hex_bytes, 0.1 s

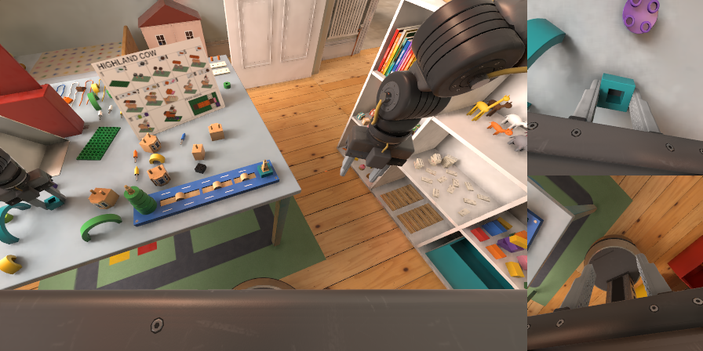R 229 389 278, 0 100 0, 96 0 -26, 58. L -714 603 314, 0 100 0, 73 0 68, 39. Base. Head 0 55. Camera 621, 0 82 57, 100 0 0

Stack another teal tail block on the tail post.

8008008008008008007A07F18126E4800800800BBC800800800800800
